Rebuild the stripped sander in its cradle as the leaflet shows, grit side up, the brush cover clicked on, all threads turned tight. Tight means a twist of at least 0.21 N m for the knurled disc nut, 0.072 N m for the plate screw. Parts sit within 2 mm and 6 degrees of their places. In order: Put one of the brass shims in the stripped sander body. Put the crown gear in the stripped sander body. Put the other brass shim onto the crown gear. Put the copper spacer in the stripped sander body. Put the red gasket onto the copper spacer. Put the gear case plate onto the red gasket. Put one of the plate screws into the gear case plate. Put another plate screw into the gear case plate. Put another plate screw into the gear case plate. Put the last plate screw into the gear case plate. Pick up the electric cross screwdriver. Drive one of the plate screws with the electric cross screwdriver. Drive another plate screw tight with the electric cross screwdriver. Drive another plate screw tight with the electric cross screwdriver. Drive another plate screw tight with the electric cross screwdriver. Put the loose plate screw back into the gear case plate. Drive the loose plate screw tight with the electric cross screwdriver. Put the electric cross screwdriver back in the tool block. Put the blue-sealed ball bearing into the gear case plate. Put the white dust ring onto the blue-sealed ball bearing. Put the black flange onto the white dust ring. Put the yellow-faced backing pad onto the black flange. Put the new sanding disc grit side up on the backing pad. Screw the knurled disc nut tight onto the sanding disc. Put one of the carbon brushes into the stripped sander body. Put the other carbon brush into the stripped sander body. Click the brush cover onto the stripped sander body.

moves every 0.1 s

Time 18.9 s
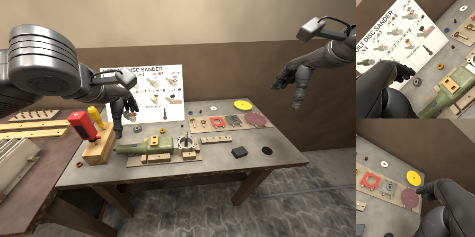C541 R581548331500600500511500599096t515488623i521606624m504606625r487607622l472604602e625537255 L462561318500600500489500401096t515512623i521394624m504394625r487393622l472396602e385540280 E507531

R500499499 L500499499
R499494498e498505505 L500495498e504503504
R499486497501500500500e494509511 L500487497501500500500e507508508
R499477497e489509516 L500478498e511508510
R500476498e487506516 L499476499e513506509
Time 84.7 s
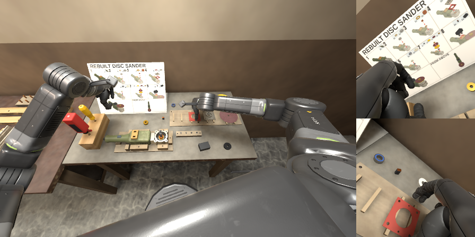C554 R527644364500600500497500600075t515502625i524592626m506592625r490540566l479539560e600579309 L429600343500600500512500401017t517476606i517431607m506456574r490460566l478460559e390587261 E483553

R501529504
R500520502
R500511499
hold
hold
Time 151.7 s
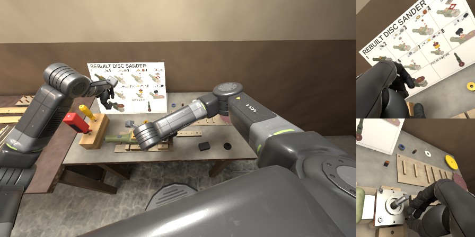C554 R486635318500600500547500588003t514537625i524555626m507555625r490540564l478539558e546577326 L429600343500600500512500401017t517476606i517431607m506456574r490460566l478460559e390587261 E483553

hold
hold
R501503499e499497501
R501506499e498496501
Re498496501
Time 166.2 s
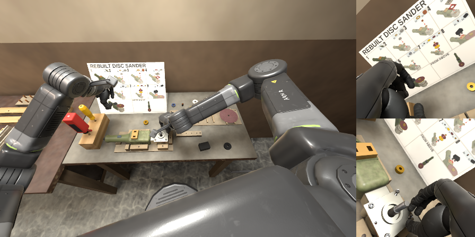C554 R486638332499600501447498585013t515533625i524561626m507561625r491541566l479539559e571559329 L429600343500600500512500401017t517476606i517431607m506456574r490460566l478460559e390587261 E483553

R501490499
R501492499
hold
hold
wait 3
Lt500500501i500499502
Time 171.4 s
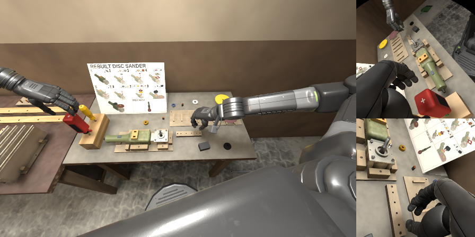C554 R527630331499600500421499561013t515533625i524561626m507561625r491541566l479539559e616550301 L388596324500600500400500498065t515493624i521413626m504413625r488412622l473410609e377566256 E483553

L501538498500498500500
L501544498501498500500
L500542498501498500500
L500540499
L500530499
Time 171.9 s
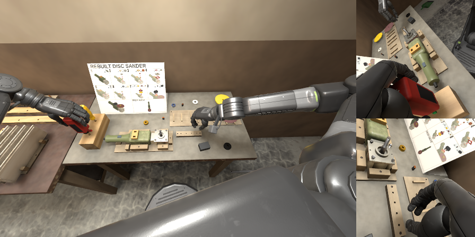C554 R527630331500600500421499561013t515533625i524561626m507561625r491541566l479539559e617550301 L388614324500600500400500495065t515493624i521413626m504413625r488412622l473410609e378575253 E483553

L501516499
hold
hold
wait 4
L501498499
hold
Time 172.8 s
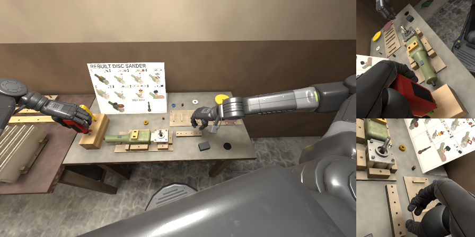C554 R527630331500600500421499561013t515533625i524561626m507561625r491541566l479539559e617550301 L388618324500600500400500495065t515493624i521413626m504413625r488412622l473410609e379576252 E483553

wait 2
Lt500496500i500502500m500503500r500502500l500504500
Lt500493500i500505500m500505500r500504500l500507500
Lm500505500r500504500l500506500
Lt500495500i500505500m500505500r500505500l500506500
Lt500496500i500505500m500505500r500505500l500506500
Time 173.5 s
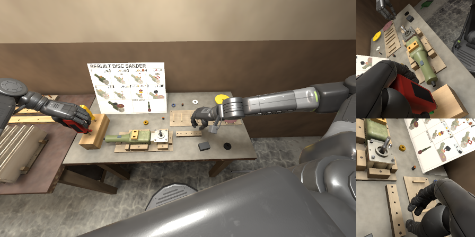C554 R527630331500600500421499561013t515533625i524561626m507561625r491541566l479539559e617550301 L388618324500600500400500495053t515486624i521418626m504418625r488417622l473418609e378576252 E483553

Lt500496500i500505500m500505500r500505500l500506500
Li500505500m500505500r500505500l500506500
Lt500497500i500505500m500505500r500505500l500506500
Lt500497500i500505500m500505500r500506500l500506500
Lt500497500i500505500m500505500r500506500l500505500
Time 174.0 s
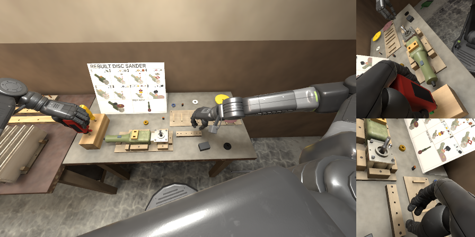C554 R527630331500600500421499561013t515533625i524561626m507561625r491541566l479539559e617550301 L388618324500600500400500495041t515482624i521426626m504426625r488425622l472429609e378576252 E483553

Lt500501500i500506500m501500500r500506500l500505500
Lt500487498i500506499m500503499r500505500l500500501
Lt502473494i500512497m500506498l500499500
Lt503462488i500517495m500509497r500506498
Lt503465488i499518494m500509497r500507498
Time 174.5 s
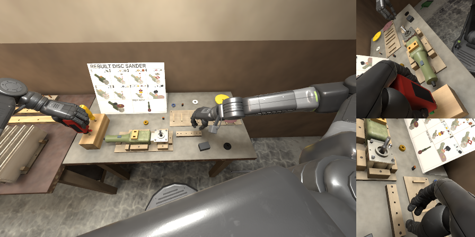C554 R527630331500600500421499561013t515533625i524561626m507561625r491541566l479539559e617550301 L388618324500600500400500495037t516479624i521428626m504427625r487430622l472431609e378576252 E483553

Lt503464487i499522493m500512496l500502500
Lm500512497r501506498
Li500522494
Lt501464487
hold
L501496500
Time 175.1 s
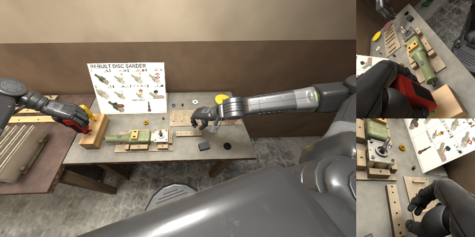C554 R527630331500600500421499561013t515533625i524561626m507561625r491541566l479539559e617550301 L388618324500600500400500495036t517479624i521428626m504428625r487431622l472433609e378576252 E483553

L501492499
L501482499
L500469499
L500456499t499464487r501505499
L500446499e495477506
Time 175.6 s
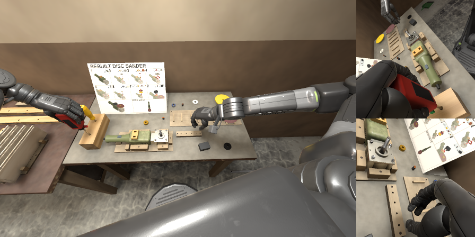C554 R527630331500600500421500561013t515533625i524561626m507561625r491541566l479539559e617550301 L388607324500600501400500495036t517479624i521428626m504428625r487430622l472433609e378573253 E483553

L501451499e496478506
L501470499
hold
hold
hold
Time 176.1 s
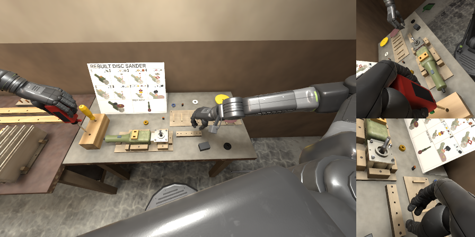C554 R527630331500600500421500561013t515533625i524561626m507561625r491541566l479539559e617550301 L388597324500600500400500495036t516479624i521428626m504428625r487430622l472433609e377567254 E483553

hold
hold
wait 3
L513493500500496500500
L528489501500491500500
L547490502500485500500
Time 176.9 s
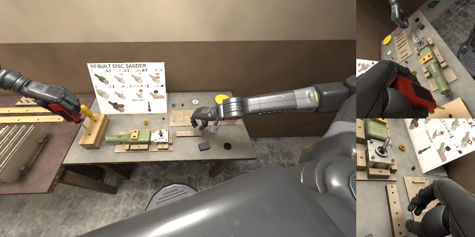C554 R527630331500600500421500561013t515533625i524561626m507561625r491541566l479539559e617550301 L393596324500600500400500490036t516479624i521428626m504428625r487430622l472433609e377568253 E483553

L558495503500480500500
L564499503500478500500
L565500504500477500500
L565500504501478499500e503508501
L565501504501478499500
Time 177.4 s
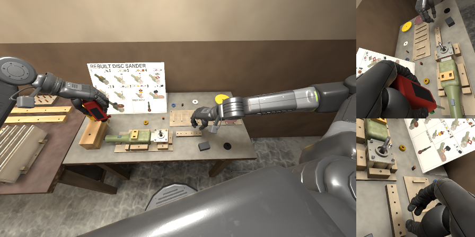C554 R527630331500600500421500561013t515533625i524561626m507561625r491541566l479539559e616550301 L424595327499600500411499454036t516479624i521428626m504428625r487430622l472433609e377574251 E483553

L565501504501478499500
L565500504500478499500
L564500504500478500500
L564499504501478500500
L565499504501477500500
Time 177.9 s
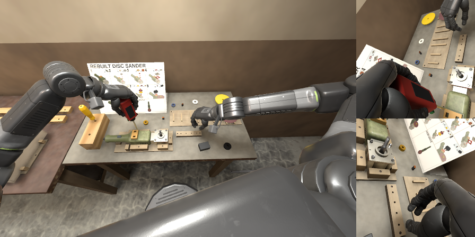C554 R527630331500600500421500561013t515533625i524561626m507561625r491541566l479539559e616550301 L454596329499600500433499426036t516479624i521428626m504428625r487430622l472433609e384577261 E483553

L563500504501478499500t499464487m501512496
L552504503500482499500
L538507502500487500500
L520505500500492500500
L507502499
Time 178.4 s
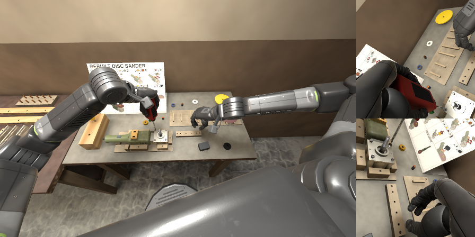C554 R526630331499600500421499561013t515533625i524561626m507561625r491541566l479539559e616550301 L473599331500600499452499412036t514479624i521429626m504428625r487429622l472433609e397580274 E483553

hold
hold
hold
hold
hold
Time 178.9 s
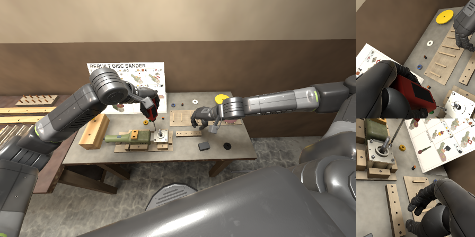C554 R526630331499600500421499561013t515533625i524561626m507561625r491541566l479539559e616550301 L474599331500600500452499412036t514479624i521429626m504428625r487429622l472433609e398580274 E483553

hold
L498498498
Lt502464487
hold
hold
L500501500
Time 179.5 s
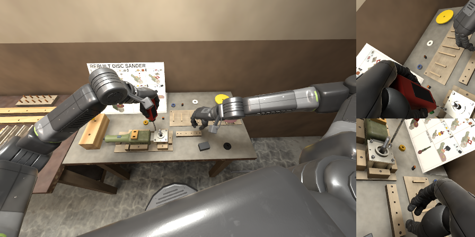C554 R526630331499600500421499561013t515533625i524561626m507561625r491541566l479539559e616550301 L473599331500600500452500412036t515479624i521429626m504428625r487429622l472433609e398580274 E483553

L500504502
L499506501
L499505500
hold
hold
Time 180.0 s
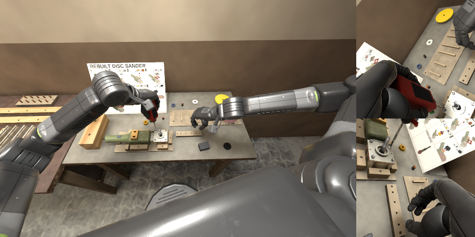C554 R526630331499600500421499561013t515533625i524561626m507561625r491541566l479539559e616550301 L473602331500600500452500412036t515479624i521429626m504428625r487429622l472433609e398582273 E483553

hold
hold
L499501498
L499502498
L499504498
L499504499500501500500
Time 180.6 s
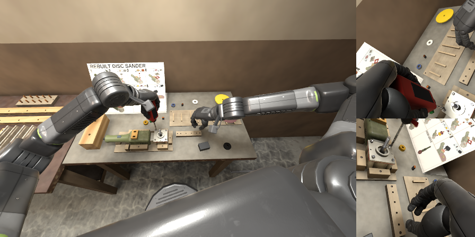C554 R526630331499600500421499561013t515533625i524561626m507561625r491541566l479539559e616550301 L473602332500600500452500412036t515479624i521429626m504428625r487430622l472433609e398582273 E483553

L499505499
hold
L499500499
L499502499
L499503499500501500500t503464487
hold
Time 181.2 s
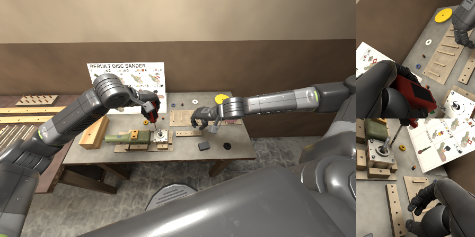C554 R526630331499600500421499561013t515533625i524561626m507561625r491541566l479539559e616550301 L473604331500600500451500413036t515479624i521429626m504428625r487430622l472433609e398583273 E483553

L499504499
hold
hold
L498504499500501501500
hold
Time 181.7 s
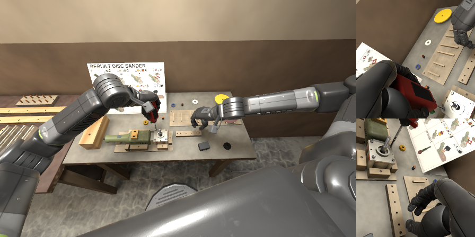C554 R526630331499600500421499561013t515533625i524561626m507561625r491541566l479539559e616550301 L474604332500600500451500413036t517479624i521428626m504428625r488430622l472433609e397583273 E483553

hold
hold
L499505498499501500500
hold
Lt500463487
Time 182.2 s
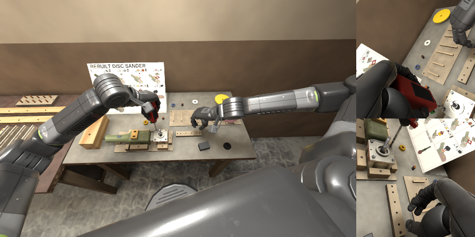C554 R526630331499600500421499561013t515533625i524561626m507561625r491541566l479539559e616550302 L474604332500600500449500414036t517479624i521429626m504428625r488430622l472433609e397583273 E483553

L498504499
L498504499500501500500
hold
L498505499
hold
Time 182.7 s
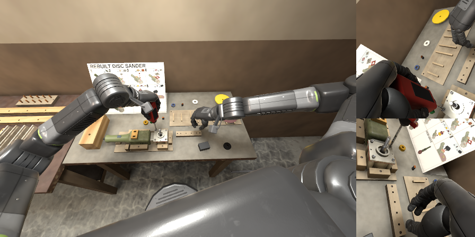C554 R526630331499600500421499561013t515533625i524561626m507561625r491541566l479539559e616550301 L474604331500600500449500414036t516479624i521428626m504428625r488430622l472433609e397583273 E483553

hold
L498504499
L498504499499501500500
hold
L498505499
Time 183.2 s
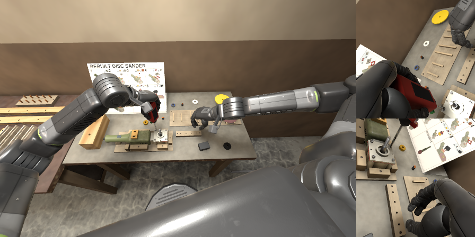C554 R526630331499600500421499561013t515533625i524561626m507561625r491541566l479539559e616550301 L474604331500600500448500415036t516479624i521428626m504428625r488430622l472433609e397583273 E483553

hold
L499505499500501501500
hold
L498504499
hold
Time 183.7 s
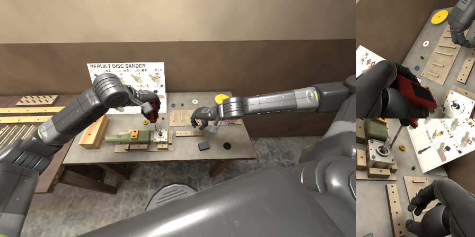C554 R526630331499600500421499561013t515533625i524561626m507561625r491541566l479539559e616550301 L474604332500600500447500415036t516479624i521428626m504428625r488430622l472433609e397582273 E483553

L498505499
L498505499500501500500
hold
L498504499499501500500t499464487
hold
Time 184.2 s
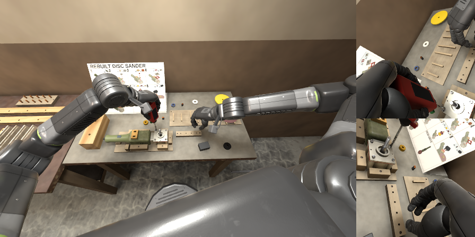C554 R526630331499600500421499561013t515533625i524561626m507561625r491541566l479539559e616550302 L473604332500600501447500416036t516479624i521428626m504428625r488430622l472433609e397583273 E483553

hold
L499505499
hold
hold
hold
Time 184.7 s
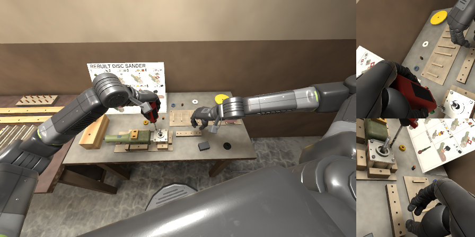C554 R526630332499600500421499561013t515533625i524561626m507561625r491541566l479539559e616550302 L474604332500600500446500416036t516479624i521429626m504428625r488430622l472433609e397582273 E483553

L498504499
L498504499500501500500
hold
hold
L499505498
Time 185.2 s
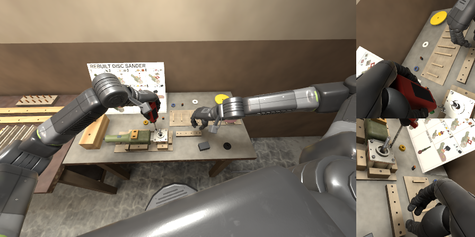C554 R526630331499600500421499561013t515533625i524561626m507561625r491541566l479539559e616550301 L473604332500600501446501416036t516479624i521429626m504428625r488430622l472433609e397583272 E483553

L499505499499501500500
hold
hold
hold
L498504498
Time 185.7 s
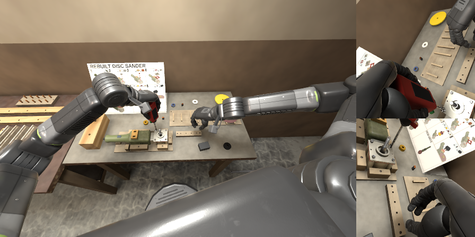C554 R526630331499600500421499561013t515533625i524561626m507561625r491541566l479539559e616550301 L473604332500600500445500416036t515479624i521429626m504428625r488430622l472433609e397583272 E483553

L498504498499501501500
hold
L499505499500501500500
L499505499500501500500
hold
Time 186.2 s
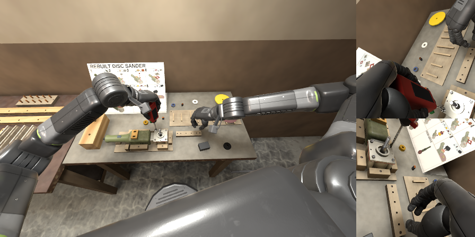C554 R526630331499600500421499561013t515533625i524561626m507561625r491541566l479539559e616550301 L474604332500600501444501417036t515479624i521429626m504428625r488430622l472433609e397582272 E483553

hold
L499504499499501500500
hold
hold
hold
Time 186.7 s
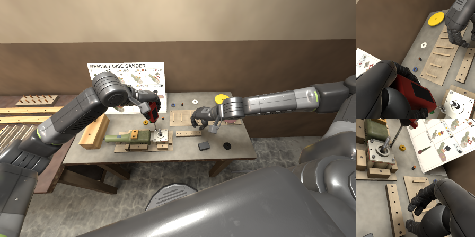C554 R526630331499600500421499561013t515533625i524561626m507561625r491541566l479539559e616550301 L474604332500600500444500417036t515479624i521429626m504428625r488430622l472433609e397582272 E483553

L498505498
L498505498500501500500
hold
L498504499
hold
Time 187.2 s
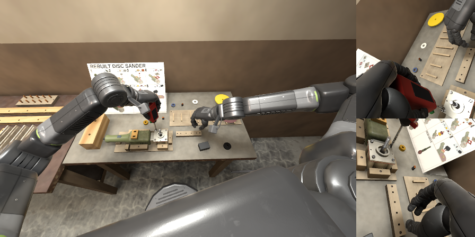C554 R526630331499600500421499561013t515533625i524561626m507561625r491541566l479539559e616550302 L473604332500600501443501418036t515479624i521429626m504428625r488430622l472433609e397582272 E483553

L499504499499501500500
hold
hold
hold
hold
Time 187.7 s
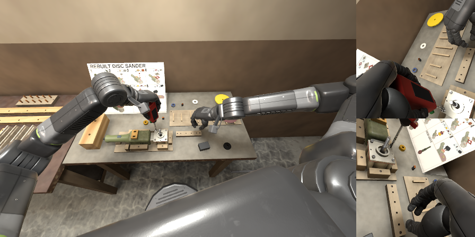C554 R526630331499600500421499561013t515533625i524561626m507561625r491541566l479539559e616550301 L474604332500600500442500418036t515479624i521429626m504428625r488430622l472433609e397582272 E483553

hold
hold
L498503499
L498496499
L499488499
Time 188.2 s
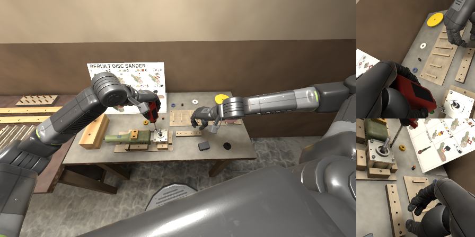C554 R526630331499600500421499561013t515533625i524561626m507561625r491541566l479539559e616550301 L473604331500600500442500418036t515479624i521429626m504428625r488430622l472433609e397582272 E483553

L499487499
hold
hold
hold
hold
L499498500500493501500
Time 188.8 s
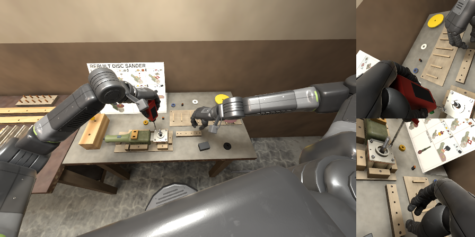C554 R526630331499600500421499561013t515533625i524561626m507561625r491541566l479539559e616550301 L473601331500600500442500418036t515479624i521429626m504428625r487430622l472433609e397581273 E483553

L499499500501488501500t501463487i498521494m501511497
L500501500501489501500
L499503499
L499502499
hold
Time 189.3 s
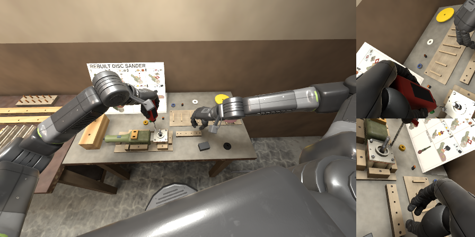C554 R526630331499600500421499561013t515533625i524561626m507561625r491541566l479539559e616550301 L473602332499600500452500412036t515479624i520428626m505428625r487430622l472433609e398582273 E483553

hold
hold
L499499499
L499502498
L499504498
L499505498
